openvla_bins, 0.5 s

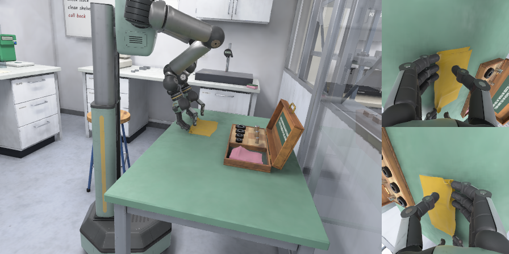R -2 -12 1308, 43 88 19, -88 35 33, 24, tips 0 -22 145, 23 20 147, 0 20 147, -23 20 147. L 44 -73 1489, 43 88 19, 88 -35 -33, 25, tips 0 22 145, 23 -20 147, 0 -21 147, -23 -20 147. Base. Camera 465, 8 -94 -33

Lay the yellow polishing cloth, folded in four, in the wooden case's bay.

127 104 133 138 164 150 114 128 118 128 128 137 128 128 138 128 128 137 128 135 77 158 133 108 155 93 128 133 128 128 123 128 128 123 128 128 123 128 128 128 128
